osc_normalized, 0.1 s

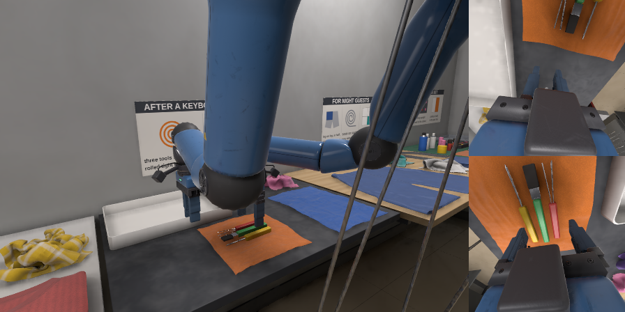R 474 -21 49, 0 0 -100, 100 0 0, 85. L 502 156 91, 0 0 -100, -100 0 0, 30. Base. Camera -127 381 388, 84 -50 -20, -51 -86 -4

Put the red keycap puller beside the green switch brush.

[-0.022, 0.001, -0.001, 0.000, 0.000, 0.000, -0.95, 0.000, 0.000, 0.000, 0.000, 0.000, 0.000, 0.36, 0.000, 0.000, 0.000]
